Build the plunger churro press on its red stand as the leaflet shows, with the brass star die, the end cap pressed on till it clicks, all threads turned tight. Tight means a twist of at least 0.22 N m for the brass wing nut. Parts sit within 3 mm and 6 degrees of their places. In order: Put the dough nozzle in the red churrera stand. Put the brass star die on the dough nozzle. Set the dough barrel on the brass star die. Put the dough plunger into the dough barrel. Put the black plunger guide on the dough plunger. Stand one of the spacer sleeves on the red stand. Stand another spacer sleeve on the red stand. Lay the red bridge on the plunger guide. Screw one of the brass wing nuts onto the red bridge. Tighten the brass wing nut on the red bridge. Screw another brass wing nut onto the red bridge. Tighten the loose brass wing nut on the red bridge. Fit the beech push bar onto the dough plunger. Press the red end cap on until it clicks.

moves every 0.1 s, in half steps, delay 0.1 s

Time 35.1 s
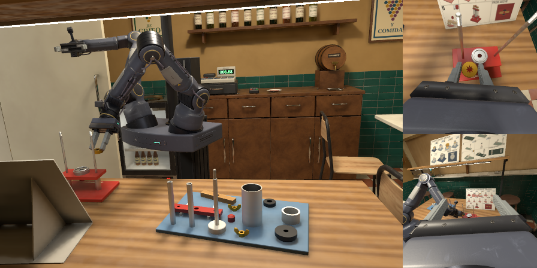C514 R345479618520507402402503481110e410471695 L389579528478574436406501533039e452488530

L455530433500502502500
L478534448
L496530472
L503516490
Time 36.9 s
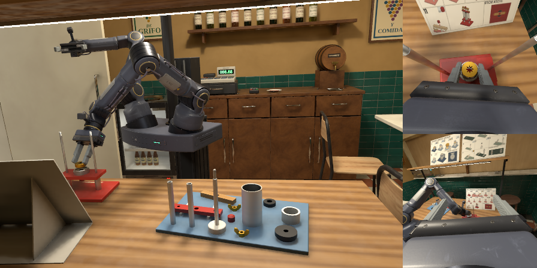C514 R345479618520507402402503480110e410471695 L380588516476574437406500535039e449496526

L502516502
hold
hold
hold
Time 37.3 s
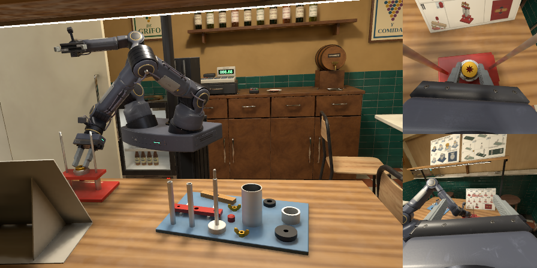C514 R345479618520507402402503480110e410471695 L380591516476574437406500535039e448497526

L502500500500500500511
hold
hold
hold
hold
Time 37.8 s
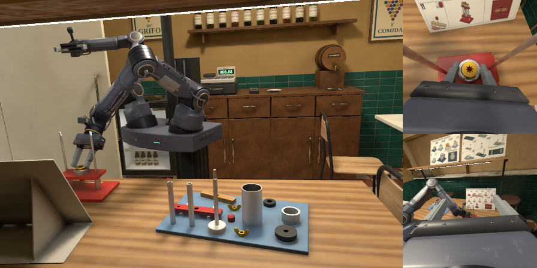C514 R345479618520507402402503480110e410471695 L380591516476574437406500535050e448498526

L504498502
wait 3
L504488506
L507476515
L514466531e509480507
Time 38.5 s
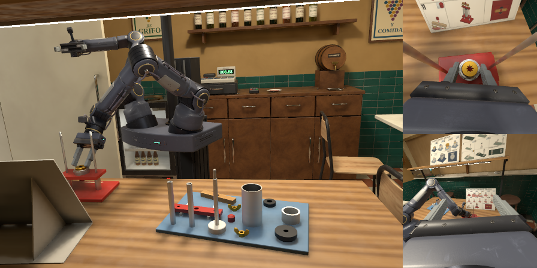C514 R345479618520507402402503480110e410471695 L380588518476574437406500535050e448496527

L526462548498496500526
L545474559498492500500
L563486561500488500500
L583498538500484500500
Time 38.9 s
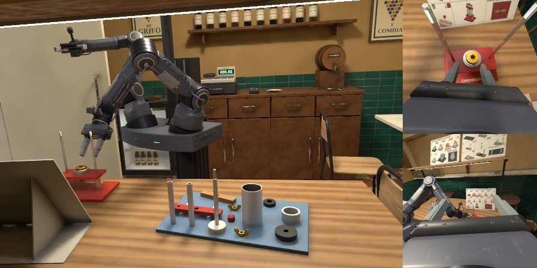C514 R345479618520507402402503480110e410471695 L389583529479573435405500530057e449490530

L597502507498482500500
L602502472498480500500
L602498450500480500500e568482477
L601498434500480500500e578482476
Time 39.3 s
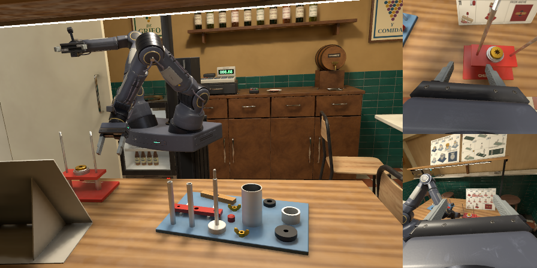C514 R345479618520507402402503480110e410471695 L410583525488572432401500517076e459486528

L595496429498480500500e581480482
L591494427498480500500
L592494423500478500500
L590492421498480500500
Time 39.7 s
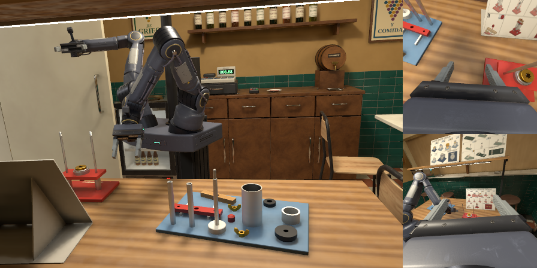C514 R346479618520507402402503480110e410471695 L429582510498572431400500502076e476482525

L590492421498480500500
L587492425498480498500
L587492425498480498500
L590490423498480500500
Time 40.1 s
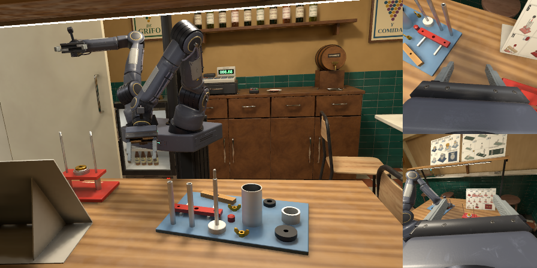C514 R346479618520507402402503480110e410471695 L448581492509571430401500487076e491478528

L589490429500482500500e559490515
L591490431500480500500
L595492430498480500500
L593492435498482500500
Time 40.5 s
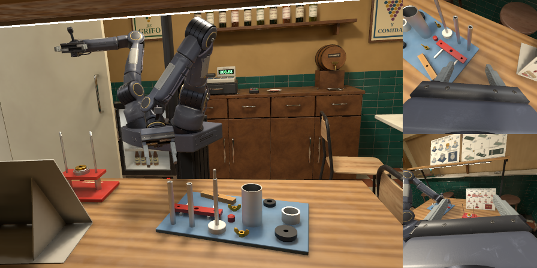C514 R346478618520507402402503480110e410471695 L468579477519571432404500473076e502476531

L598490438498480498500
L602490444498480498500
L603492452498480500500
L605492456498480500500
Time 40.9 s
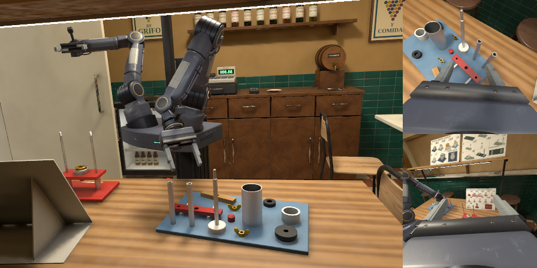C514 R346478618520507402402503480110e410471695 L489578464529570435409500459076e509475534

L611494459498482500500
L610498465500484500500
L612502469500488498500
L602510472498494498500
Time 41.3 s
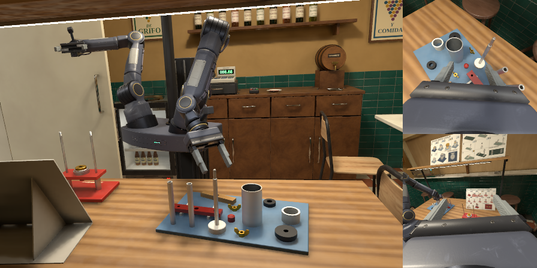C514 R346478618520507402402503480110e410471695 L513577456537570439414500449076e514475535

L590518475498498500500
L561522481
L531522488
L512514493
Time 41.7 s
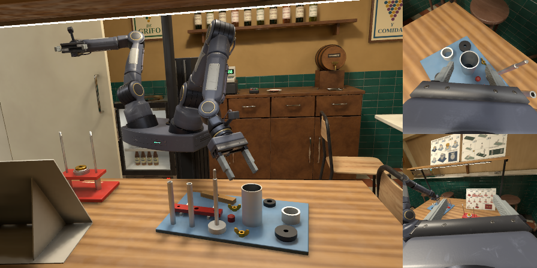C514 R346478618520507402402503480110e410471695 L527582452537570438414500448076e518479533

hold
hold
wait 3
L496498502
hold
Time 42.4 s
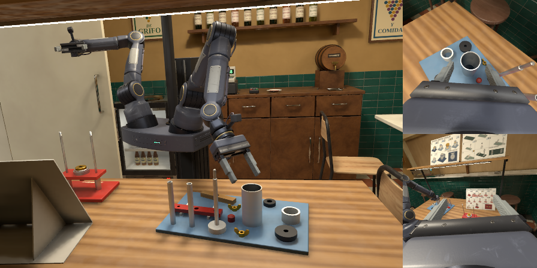C514 R346478618520507402402503480110e410471695 L527583451537569438414500448076e518480533

hold
hold
L504508496
L507522489e511522483
